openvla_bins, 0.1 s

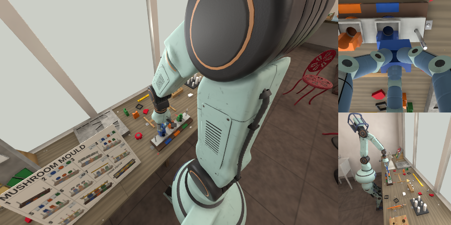R -40 80 642, -1 63 77, -97 17 -15, 6, tips 0 -12 147, 11 5 147, -8 5 147. Base. Camera 725, 0 -63 -78

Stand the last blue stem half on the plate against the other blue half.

132 136 138 128 129 129 0 128 128 128 128 128 128 128 128 128 128 128 128
